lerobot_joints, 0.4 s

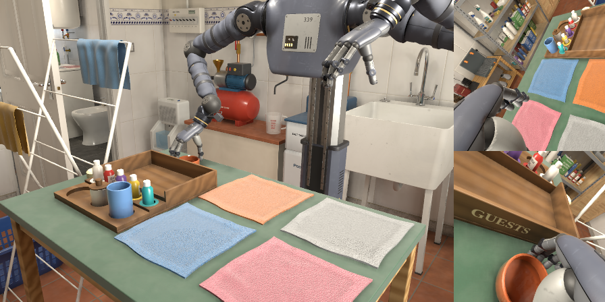R joints -15 70 -48 124 -13 -61 104, 294 -344 26, 0 0 -100, 92 -39 0, 80, tips 15 0 125, 21 95 126, 4 95 125, -13 91 122, -28 92 108. L joints 4 77 15 136 92 -76 5, 380 280 382, 0 0 -100, -77 64 0, 96, tips 15 12 123, 21 -106 124, 4 -106 125, -13 -107 122, -28 -104 102. Torso joints 872. Base. Camera 1237 634 507, -73 -61 -32, -64 77 -1
{"right_j1.pos": -14.8, "right_j2.pos": 70.4, "right_j3.pos": -47.7, "right_j4.pos": 123.8, "right_j5.pos": -13.1, "right_j6.pos": -60.5, "right_j7.pos": 104.1, "right_grip.pos": 83, "right_thumb_x.pos": 15.4, "right_thumb_y.pos": -0.2, "right_thumb_z.pos": 124.6, "right_index_x.pos": 21.0, "right_index_y.pos": 94.7, "right_index_z.pos": 125.8, "right_middle_x.pos": 3.8, "right_middle_y.pos": 94.6, "right_middle_z.pos": 125.3, "right_ring_x.pos": -12.6, "right_ring_y.pos": 91.1, "right_ring_z.pos": 121.6, "right_little_x.pos": -28.0, "right_little_y.pos": 92.3, "right_little_z.pos": 107.7, "left_j1.pos": 4.2, "left_j2.pos": 77.5, "left_j3.pos": 15.1, "left_j4.pos": 135.6, "left_j5.pos": 91.5, "left_j6.pos": -75.6, "left_j7.pos": 5.1, "left_grip.pos": 100, "left_thumb_x.pos": 15.0, "left_thumb_y.pos": 12.0, "left_thumb_z.pos": 123.1, "left_index_x.pos": 21.1, "left_index_y.pos": -105.7, "left_index_z.pos": 124.2, "left_middle_x.pos": 4.0, "left_middle_y.pos": -106.2, "left_middle_z.pos": 125.3, "left_ring_x.pos": -12.6, "left_ring_y.pos": -106.9, "left_ring_z.pos": 121.5, "left_little_x.pos": -28.1, "left_little_y.pos": -104.4, "left_little_z.pos": 102.2, "t1.pos": 871.7, "forward.pos": 0.0, "left.pos": 0.0, "turn_left.pos": 0.0}

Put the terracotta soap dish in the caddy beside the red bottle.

{"right_j1.pos": -14.8, "right_j2.pos": 70.4, "right_j3.pos": -47.7, "right_j4.pos": 123.8, "right_j5.pos": -13.1, "right_j6.pos": -60.6, "right_j7.pos": 104.1, "right_grip.pos": 65, "right_thumb_x.pos": 15.4, "right_thumb_y.pos": 20.8, "right_thumb_z.pos": 124.6, "right_index_x.pos": 20.3, "right_index_y.pos": 82.2, "right_index_z.pos": 126.8, "right_middle_x.pos": 3.7, "right_middle_y.pos": 86.5, "right_middle_z.pos": 125.3, "right_ring_x.pos": -12.7, "right_ring_y.pos": 89.9, "right_ring_z.pos": 121.6, "right_little_x.pos": -28.0, "right_little_y.pos": 91.0, "right_little_z.pos": 108.8, "left_j1.pos": 4.2, "left_j2.pos": 77.5, "left_j3.pos": 15.2, "left_j4.pos": 135.6, "left_j5.pos": 91.5, "left_j6.pos": -75.6, "left_j7.pos": 5.1, "left_grip.pos": 100, "left_thumb_x.pos": 15.0, "left_thumb_y.pos": 12.0, "left_thumb_z.pos": 123.1, "left_index_x.pos": 21.1, "left_index_y.pos": -105.7, "left_index_z.pos": 124.2, "left_middle_x.pos": 3.9, "left_middle_y.pos": -106.2, "left_middle_z.pos": 125.3, "left_ring_x.pos": -12.6, "left_ring_y.pos": -106.9, "left_ring_z.pos": 121.5, "left_little_x.pos": -28.2, "left_little_y.pos": -104.4, "left_little_z.pos": 102.2, "t1.pos": 871.8, "forward.pos": 0.0, "left.pos": 0.0, "turn_left.pos": 0.0}
